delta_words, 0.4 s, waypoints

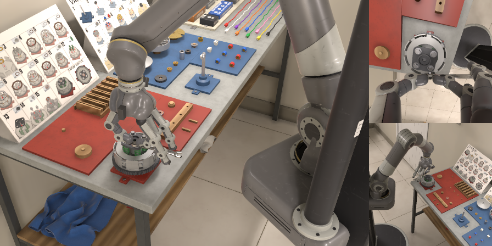R -126 740 864, -1 100 -1, 95 1 -32, 8, tips 0 -17 159, 30 95 176, 0 15 161, -30 100 175. Base. Camera 862, 0 61 79, 100 -1 0

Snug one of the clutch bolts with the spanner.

R right 3 down 3 away 10 tipright 1 close 8t500521486i500500500m500467475r500500500 B500500500
